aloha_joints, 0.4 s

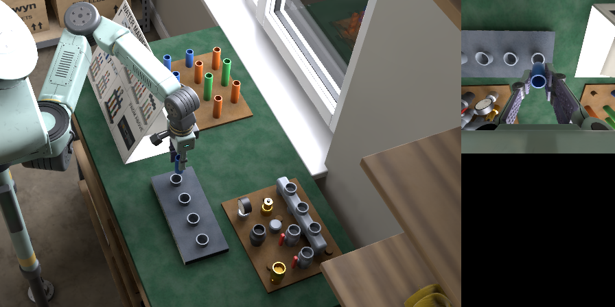R joints -62 108 83 132 73 83 111, 574 -38 865, 0 0 -100, 2 100 0, 24. Torso joints 611. Base. Camera 121 -1113 2431, 30 53 -79, 91 -40 8
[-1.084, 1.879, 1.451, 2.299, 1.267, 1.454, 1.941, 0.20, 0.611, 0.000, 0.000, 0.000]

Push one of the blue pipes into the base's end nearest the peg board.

[-1.074, 1.875, 1.451, 2.321, 1.261, 1.451, 1.933, 0.01, 0.611, 0.000, 0.000, 0.000]
